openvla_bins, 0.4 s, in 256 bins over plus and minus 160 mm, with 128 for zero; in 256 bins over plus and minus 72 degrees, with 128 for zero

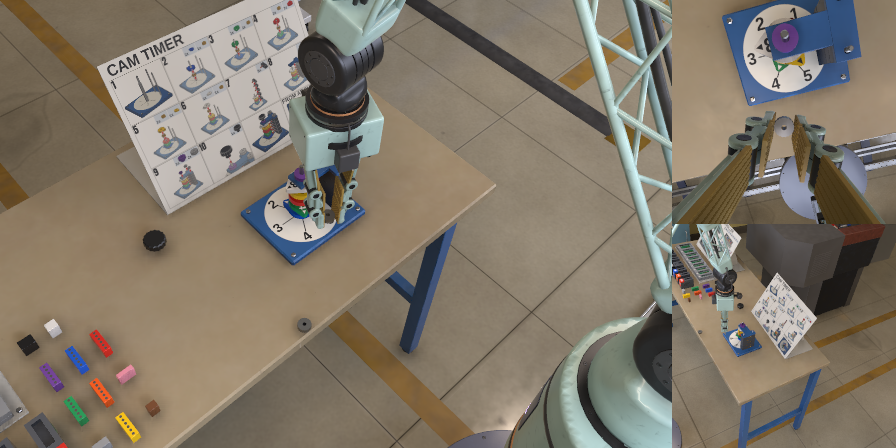R -13 -23 1167, -6 59 80, 93 -26 26, 23. Camera 1860, 5 -59 -80

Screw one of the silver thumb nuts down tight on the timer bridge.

121 45 142 129 122 120 19
